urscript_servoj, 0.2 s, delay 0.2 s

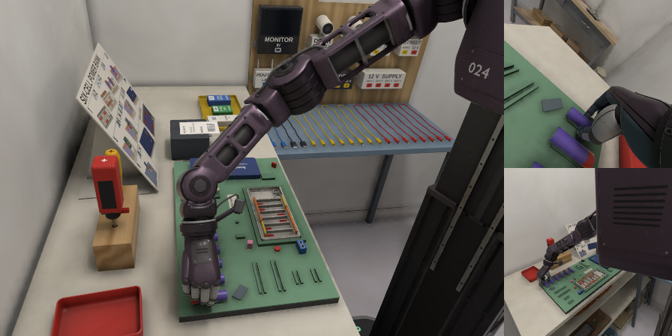R joints 52 21 -79 36 114 -45 -83, 547 -119 31, 0 0 -100, 32 95 0, 6, tips 13 25 104, 13 51 105, 5 37 60, -8 34 54, -18 33 49. Torso joints 871. Base. Camera 736 280 603, -45 -70 -55, -86 51 7
servoj([0.9016, 0.3730, -1.3735, 0.6249, 1.9969, -0.7877, -1.4442])
rq_move(235)
set_thumb([0.013, 0.025, 0.104])
set_index([0.013, 0.051, 0.105])
set_middle([0.005, 0.037, 0.060])
set_ring([-0.008, 0.034, 0.054])
set_little([-0.018, 0.033, 0.049])
set_torso([0.871])
set_base([0.000, 0.000, 0.0000])

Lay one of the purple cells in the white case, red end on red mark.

servoj([0.9308, 0.4504, -1.4096, 0.7884, 1.9497, -0.7650, -1.3155])
rq_move(255)
set_thumb([0.014, 0.038, 0.100])
set_index([0.015, 0.038, 0.101])
set_middle([0.005, 0.037, 0.056])
set_ring([-0.008, 0.034, 0.051])
set_little([-0.017, 0.034, 0.047])
set_base([0.000, 0.000, -0.0003])
